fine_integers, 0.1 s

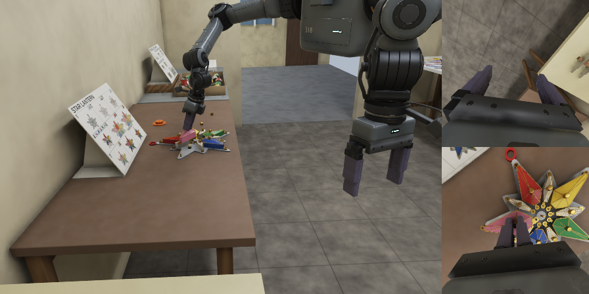R 426 -401 104, 26 -22 -94, -65 -76 0, 12. L 300 450 244, 0 0 -100, 100 0 0, 94. Base. Camera 743 837 545, -32 -86 -39, -93 36 -4
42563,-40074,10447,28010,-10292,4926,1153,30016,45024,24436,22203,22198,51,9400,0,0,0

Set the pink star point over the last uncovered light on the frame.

42562,-40075,9847,28030,-10242,4932,0,30008,45009,24419,22203,22201,45,9400,-8,-14,0
